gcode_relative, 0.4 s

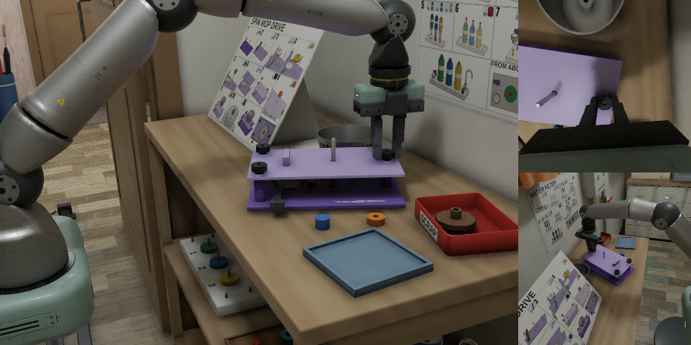R 669 -115 879, 0 0 -100, 98 -20 0, 25. Base. Camera 128 -935 1214, 32 88 -35, 93 -36 -5

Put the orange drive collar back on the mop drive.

G91 G1 X-0.7 Y0.2 Z1.1 A0.0 B0.0 C0.0 S38.0
